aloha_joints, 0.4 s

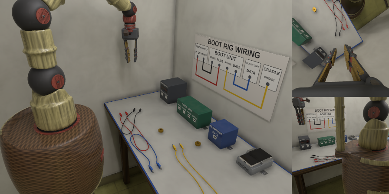R joints -61 1 43 73 0 63 -20, 315 509 1171, 1 0 -100, -99 16 -1, 28. Torso joints 313. Base. Camera 413 -717 1529, -1 89 -45, 100 0 -2
[-1.064, 0.017, 0.754, 1.266, -0.008, 1.102, -0.341, 0.21, 0.313, 0.000, 0.000, 0.000]

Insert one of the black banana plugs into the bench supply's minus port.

[-1.064, 0.013, 0.773, 1.258, -0.008, 1.094, -0.341, 0.21, 0.268, 0.000, 0.000, 0.000]
